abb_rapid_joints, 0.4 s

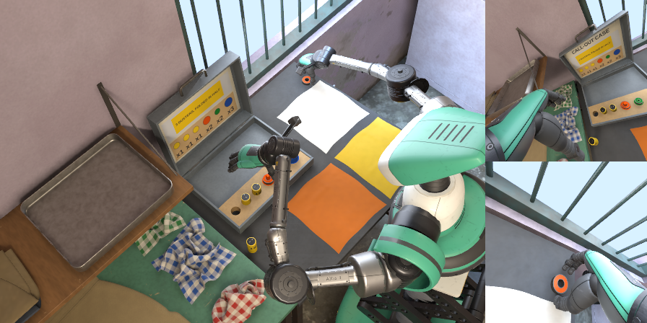R joints 78 45 -83 34 -111 40 -148, 666 -541 27, 0 0 -100, 85 -53 0, 52, tips 15 13 125, 24 80 126, 6 80 125, -10 40 66, -21 39 60. L joints 110 44 -69 108 73 -97 59, 512 124 395, 0 0 -100, -100 0 0, 96, tips 15 12 123, 21 -106 124, 4 -106 125, -13 -107 122, -28 -104 102. Torso joints 220. Base. Camera 13 838 1751, 33 -44 -83, -87 -48 -10
T_ROB_R: MoveAbsJ [77.8,44.9,-82.9,34.1,-111.3,40.0,-148.0], vmax, fine, tool0;
T_ROB_R: g_MoveTo 51.8;
T_ROB_R: Set_thumb [14.8,13.4,124.6];
T_ROB_R: Set_index [24.2,80.4,125.6];
T_ROB_R: Set_middle [5.9,80.0,125.1];
T_ROB_R: Set_ring [-9.9,40.3,65.8];
T_ROB_R: Set_little [-21.1,38.8,59.6];
T_ROB_L: MoveAbsJ [109.7,44.5,-69.2,108.3,73.1,-97.3,59.4], vmax, fine, tool0;
T_ROB_L: g_MoveTo 96.0;
T_ROB_L: Set_thumb [15.1,12.0,123.1];
T_ROB_L: Set_index [21.1,-105.6,124.2];
T_ROB_L: Set_middle [4.0,-106.2,125.3];
T_ROB_L: Set_ring [-12.5,-106.9,121.5];
T_ROB_L: Set_little [-28.1,-104.4,102.2];
Set_torso [219.6];
Set_base [0.0,0.0,0.0];

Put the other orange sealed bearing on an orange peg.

T_ROB_R: MoveAbsJ [77.4,44.2,-82.8,33.0,-111.1,39.3,-148.4], vmax, fine, tool0;
T_ROB_R: g_MoveTo 52.0;
T_ROB_R: Set_index [24.2,80.5,125.6];
T_ROB_R: Set_middle [5.9,80.1,125.0];
T_ROB_R: Set_ring [-9.9,40.6,65.7];
T_ROB_R: Set_little [-20.7,38.8,59.6];
Set_base [0.2,-0.2,0.0];
